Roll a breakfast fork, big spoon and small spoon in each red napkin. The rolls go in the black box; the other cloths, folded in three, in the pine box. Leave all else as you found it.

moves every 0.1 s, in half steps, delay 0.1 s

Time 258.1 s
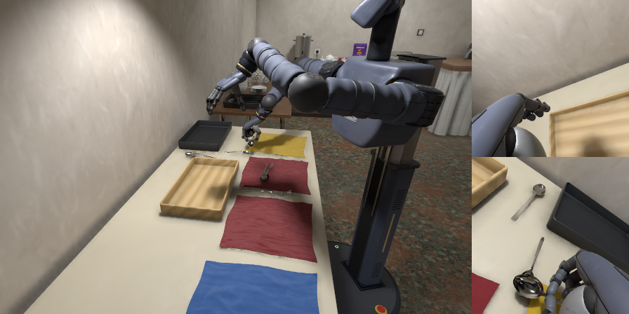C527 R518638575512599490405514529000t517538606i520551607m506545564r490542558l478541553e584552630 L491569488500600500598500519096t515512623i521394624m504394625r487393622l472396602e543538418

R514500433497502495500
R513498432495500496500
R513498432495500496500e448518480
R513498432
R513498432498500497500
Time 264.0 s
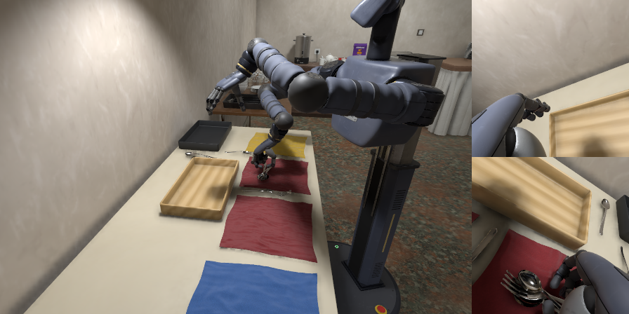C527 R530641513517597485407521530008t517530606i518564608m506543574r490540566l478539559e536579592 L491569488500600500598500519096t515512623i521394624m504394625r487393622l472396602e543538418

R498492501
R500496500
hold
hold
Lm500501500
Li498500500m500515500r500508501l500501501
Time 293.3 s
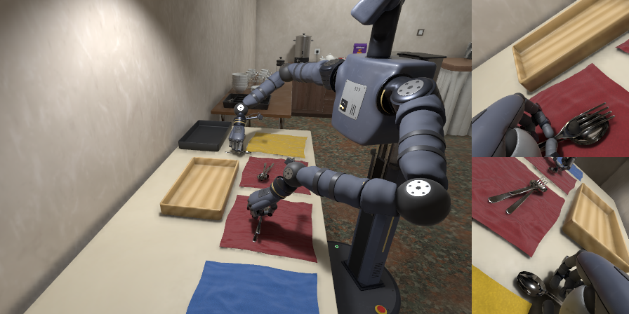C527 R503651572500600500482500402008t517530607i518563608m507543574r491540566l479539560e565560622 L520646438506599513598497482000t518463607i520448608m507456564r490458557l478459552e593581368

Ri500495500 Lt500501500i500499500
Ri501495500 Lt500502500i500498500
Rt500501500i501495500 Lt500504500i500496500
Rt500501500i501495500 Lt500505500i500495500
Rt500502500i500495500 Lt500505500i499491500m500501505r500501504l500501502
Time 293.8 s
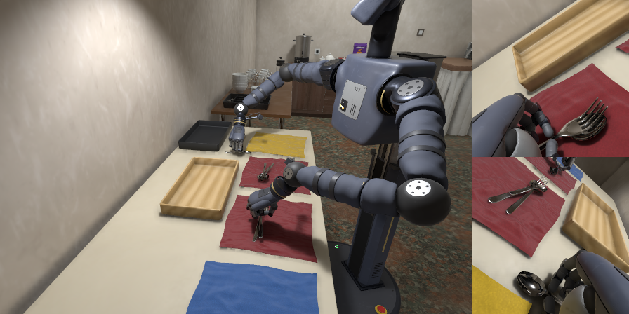C527 R503651572500600500482500402000t517536607i519556608m507543574r491540566l479539560e565560622 L520646438506599513598497482000t518465607i519446608m507456564r490458557l478459552e593581368

Rt500503500 Lm500501507l501503503
Rt500499499i500499499 Lm500501507l501502504
Rt501502498i501498498m500500499r500500499l500500499 Lt499500499i499498500m500500505r500500502l500500502
Rt501503497i501497497m500500497r500500497l500500497 Lm500500503r500500502l500500502
Ri500496498 Lm500500502r500500502l501501502
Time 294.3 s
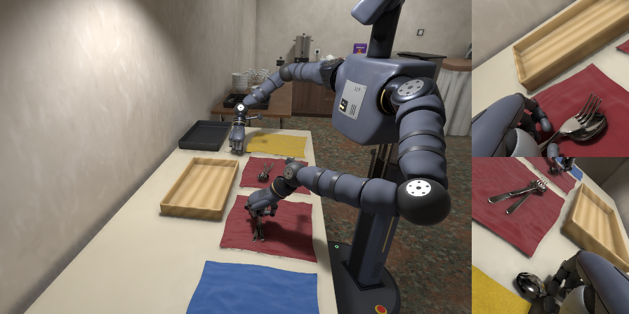C527 R503651572500600500482500402000t518536606i519553608m507543573r491540566l479539559e565560622 L520646438506599513598497482008t518470607i518437608m507457572r490459562l479461556e593581368

Rt500503499i500497499m500500497r500500497 Lr500500502l501501503
Rm500500497r500500497l501500498 Lr500500502
Rm500500497l501501498 Lr500500502
Rt500503499i501497498m500500497r499500497l500500498
R500500500m500500497l500500498 L500498500r500501501
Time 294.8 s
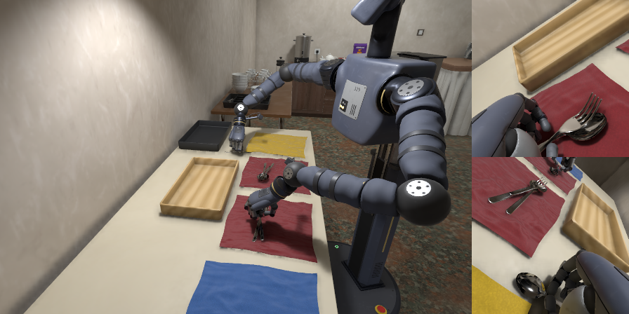C527 R503650572500600500482500402000t518537606i519552607m507543569r491540561l479540555e565559622 L520646438506599513598497482008t517470606i518436608m507457574r490459565l479461559e593581368

R500496500 L500496500m500499501
R500492500i500497499m500501498r500501499l500501498 L500492500
R500490500 L502490499
R500488500 L502486499
R500486500t501504499r500501499 L500486500
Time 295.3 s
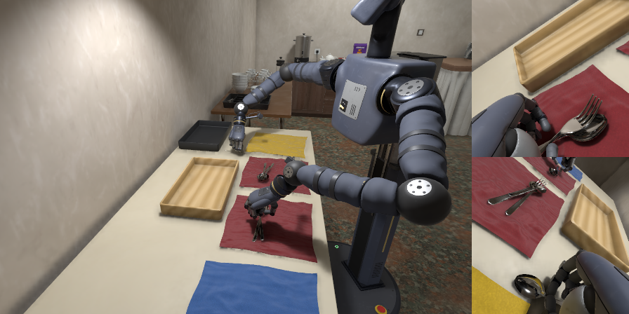C527 R503649572500600500482500402000t517537606i519551607m507544565r490540558l478541553e565559623 L520645438506599513598497483008t517470606i518436608m507456574r490460566l479461559e593581367

R500484500 L500486500
R500486500 L499486498
R500486500 L499484498
R500486500 L499484498
R500486500 L500486500
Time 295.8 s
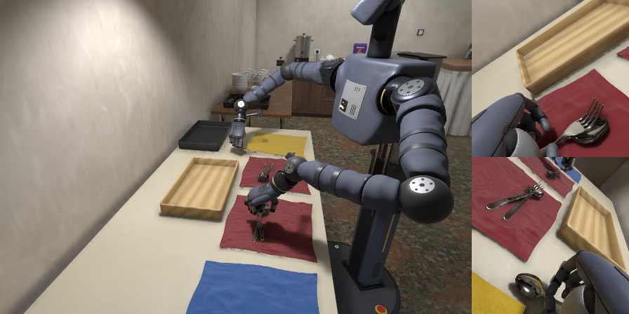C527 R503646572500600500482500402000t518537607i519551608m507544565r490541558l478541552e566558623 L520641438506599513598497483008t517470606i518436608m507456574r490460566l479461559e593579367

R502488499 L502488499
R502492499 L502492499
R500494500
L500498500
hold
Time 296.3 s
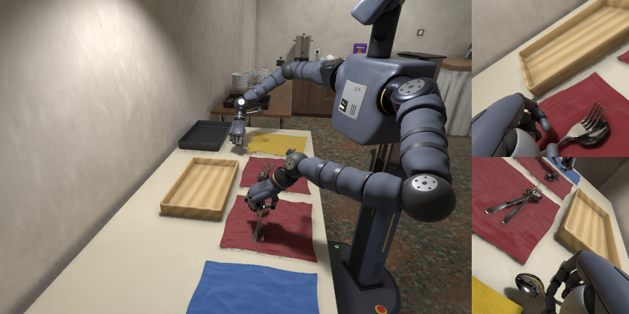C527 R504643572500600500482500402000t518537607i519551608m507544565r490541558l478541552e567557624 L520638438505599513598497483008t517470606i518436608m507456574r490460566l479461559e594578366

hold
hold
R502496499 L500496496
R502490496 L497490490
R505482492 L494482483
R507478489 L493476474
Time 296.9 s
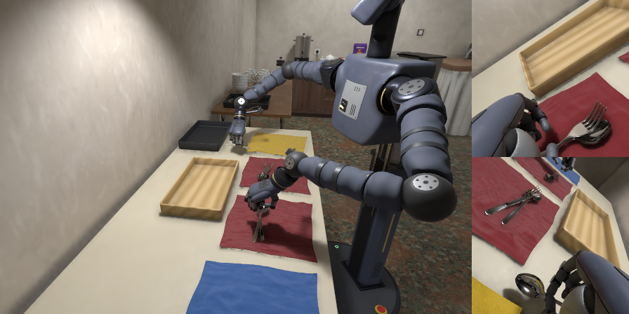C527 R504642571500600500482500402000t518537607i519551608m507544565r490541558l478541552e568557624 L520637437506599513598497482008t517470606i518436608m507456574r490460566l479461559e594577366

R509474483500502500500 L493474465
R509474476500504500500 L490476460500502500500
R510478462502512499500 L484480451498504501500
R510484447502518499500 L482484443497506502500
R510490435502524499500 L482486439497508502500
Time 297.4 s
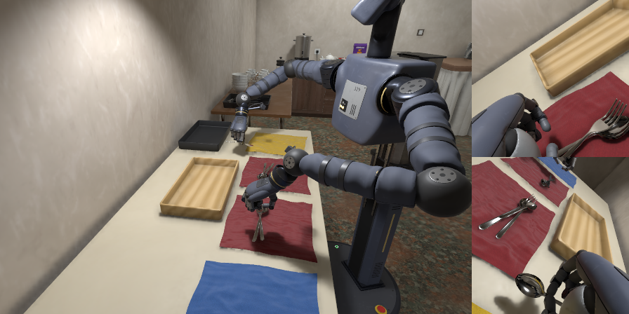C527 R506636566501600500478500402000t518537607i519551608m507544565r490541558l478541552e570555625 L517631428505599512598497481008t517470606i518436608m507456574r490460566l479461559e598572363

R511490428502526499500 L482488439497508502500
R511490426503528498500 L482488436497508502500
R511490426503528498500e472498489 L482488436497508502500
R511490426502530499500e464496482 L481488437495508503500
R510490424502530499500e460502480 L482488439495508503500
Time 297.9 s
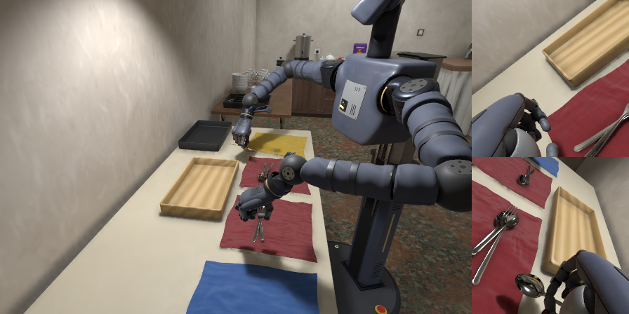C527 R509633547502600503456504410000t518537607i519551608m507544565r490541558l478541552e566555623 L512628411504600509597498474008t517470606i518436608m507456574r490460566l479461559e602567360

R511492426502530499500e457512475 L482488439497508502500
R511492426502530499500 L482488439497508502500
R509490427502530499500 L482488439497508502500
R508490425502530499500 L482488439497508502500
R508492425502528499500 L482488439497508502500
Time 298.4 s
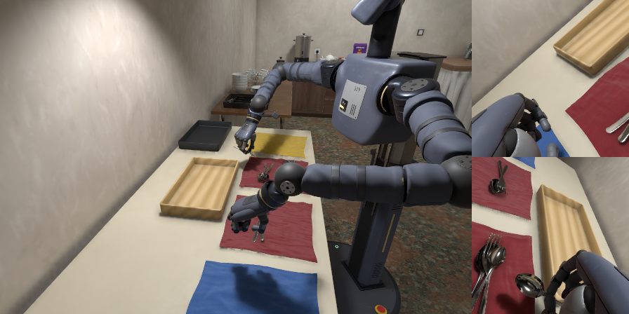C527 R512631528504600504434505425000t518537607i519551608m507544565r490541558l478541552e553558616 L507625394503600505594499467008t517470606i518436608m507456574r490460566l479461559e603564359

R508494425502528496500t501504498r500501499 L482488439495508503500
R506498424501530495500 L482488439495508503500e491492501
R504502425501530495500 L483488440497508502500
R502504426501528495500e443524417 L485490448497506502500
R502504426501528495500e447520413 L487494459497504502500
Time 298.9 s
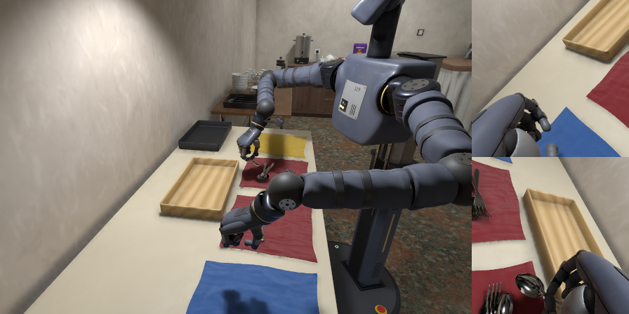C527 R513630507508600504417509445000t518537607i519551608m507544565r490542557l478541552e537566599 L502622378501600501592500460008t517470606i518436608m507456574r490460566l479461559e601563359

R501502425501528495500 L493496474
R503502424501528495500 L497498488500502500500
R504504425501528495500 L500498496
R502504426501530495500 L499500498
R502504426501530495500e478514406 L499500498
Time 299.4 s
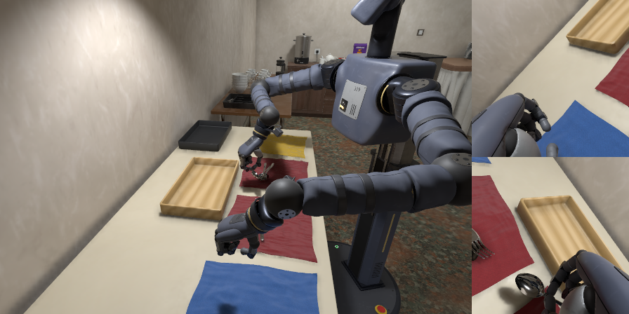C527 R514631487515599502406515468000t518537607i519551608m507544565r490542557l478541552e526572575 L500621371500600500591500458008t517470606i518436608m507456574r490460566l479461559e600563360

R502504426501528495500
R502504426501528495500 L501500497
R504502425501528495500
R504502425501528495500 L501500497
R504504425501528495500
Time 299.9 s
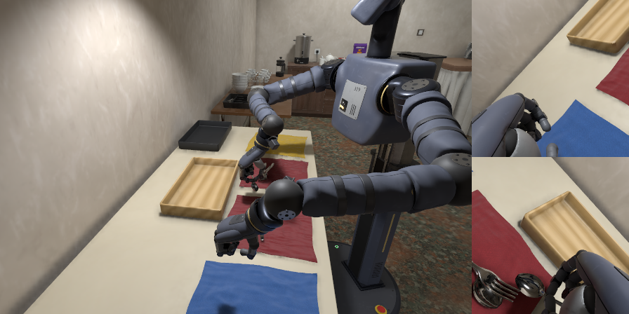C527 R515632467520598499402520494000t518537607i519551608m507544565r490542557l478541552e523576550 L500621371500600500591500458008t517470606i518436608m507456574r490460566l479461559e599564360

R502504426501528495500e512504411 L499500498
R503504428501526495500e516500414
R503506435501522497500e518500421 L501498497
R504508441501518497500
R505510450 L501498497
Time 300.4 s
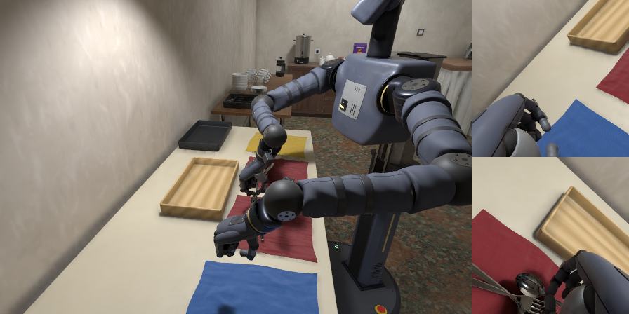C527 R516633448525597495405525518000t518537607i519551608m507544565r490542557l478541552e526578527 L500621370500600500591500458008t517470606i518436608m507456574r490460566l479461559e599564360

R507514458500504500500t500505497
R508516463 L499500498
R509516464
R507514465
R506512468 L500500500
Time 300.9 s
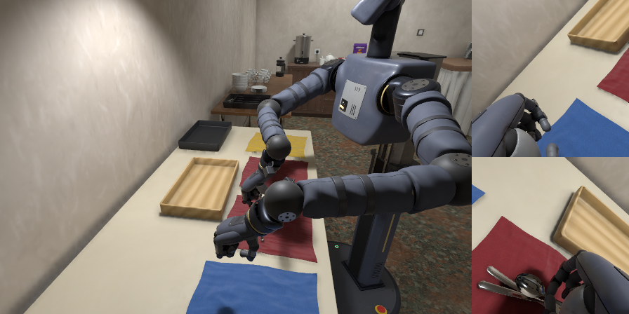C527 R518637436525597494406526523000t517537606i519551608m507544565r490542557l478541552e532579514 L500621369500600500591500458008t517470606i518436608m507456574r490460566l479461559e599564360

R506510475
R504506484
hold
R500500500
hold
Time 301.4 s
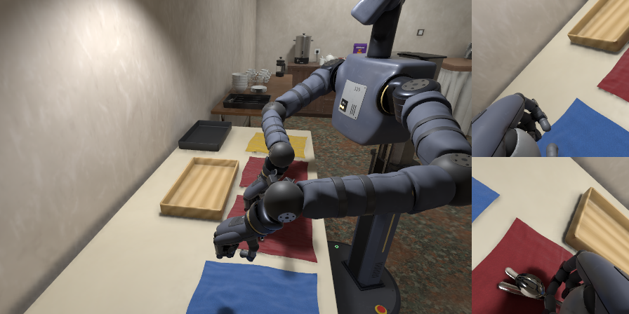C527 R519639430525597494406526523000t517537606i519551608m507544565r490542557l478541552e535580509 L500621369500600500591500458008t517470606i518436608m507456574r490460566l479461559e599564360

hold
R501502497
R500506496
R499508491
R498512489
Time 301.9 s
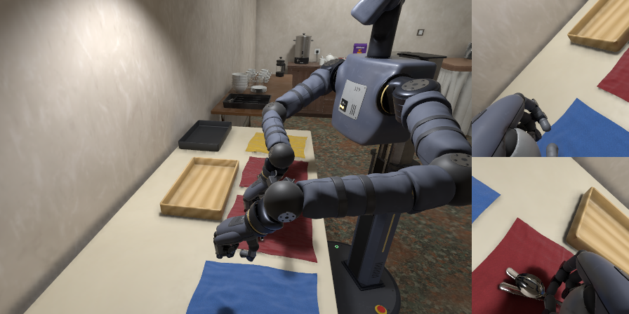C527 R519640430525597494406526523000t517537606i519551608m507544565r490542557l478541552e535580508 L500621369500600500591500458008t517470606i518436608m507456574r490460566l479461559e599564360

R498514489
R499514494
R501514497
R502514499
R500514500
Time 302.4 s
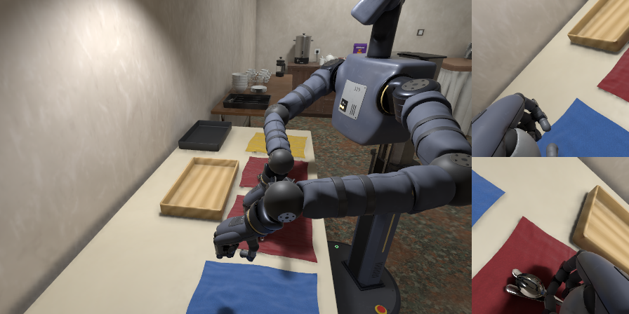C527 R519644428525597494406526523000t517537606i519551608m507544565r490542557l478541552e538581506 L500621369500600500591500458008t517470606i518436608m507456574r490460566l479461559e599564360

R500514500
R500512500
R500506500
R500502500
hold
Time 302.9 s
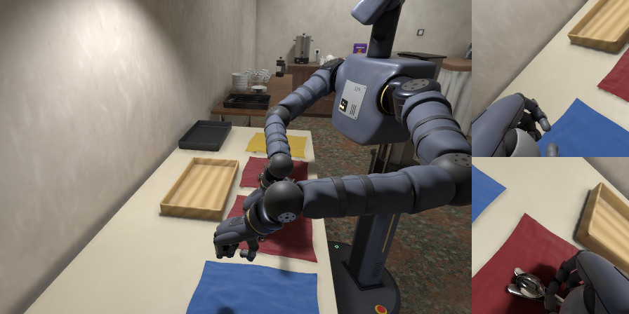C527 R519647428525597494406526523000t517537606i519551608m507544565r490542557l478541552e539583505 L500621369500600500591500458008t517470606i518436608m507456574r490460566l479461559e599564360

hold
hold
hold
Rt500503499i500499500
Rt500500501i500499500
Rt500498500i500501500
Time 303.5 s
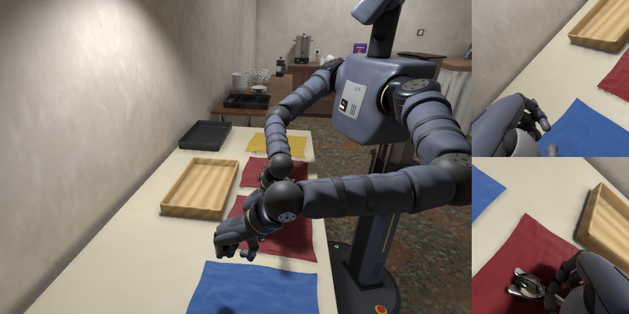C527 R519647428525597494406526523000t517537606i519551608m507544565r490542557l478541552e539583505 L500621369500600500591500458008t517470606i518436608m507456574r490460566l479461559e599564360

Rt500497500i500503500
Rt500495500i499505500
Rt500492500i499511500m500500502r500499502l500500502
Rt500495500m500499505
Rm499500506r500499506l500498505
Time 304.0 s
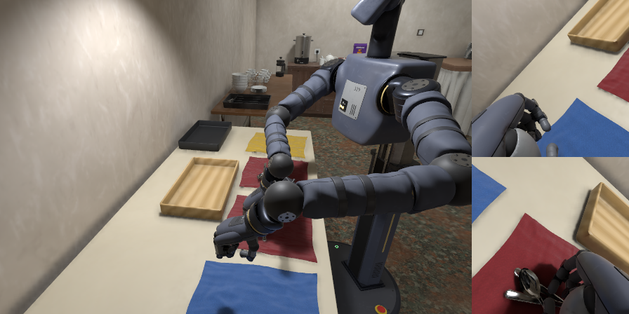C527 R519647428525597494406526523003t517532607i518557608m507544565r490542557l478541553e539583505 L500621369500600500591500458008t517470606i518436608m507456574r490460566l479461559e599564360

Rm499500506r500499505
Rt500501500m500500504r500500504l501499504
Rm500500502r500500502
Rm500500502r500500502l501500502
Rl500500501
